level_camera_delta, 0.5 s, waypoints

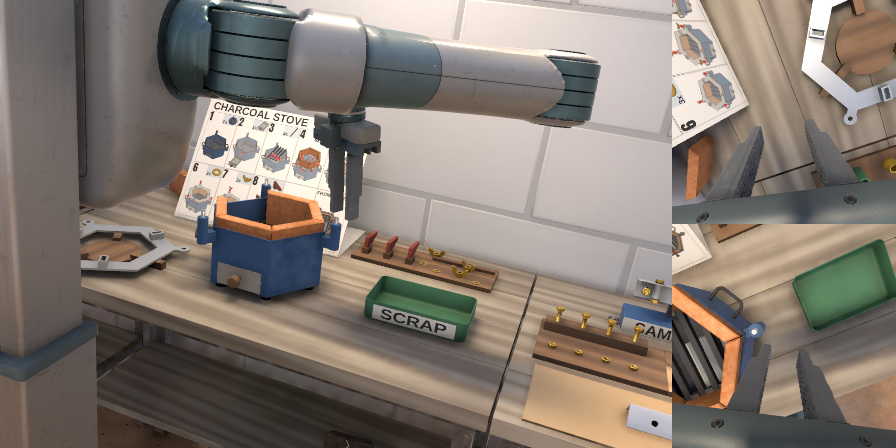R 57 396 1140, 9 99 6, 61 -1 -79, 32. L -381 429 1459, 3 100 2, -58 3 -81, 51. Base. Camera 589, 4 35 94, 99 -11 0

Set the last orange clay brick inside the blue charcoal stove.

R602507481493500509500 L524530658506530496500 B500500500
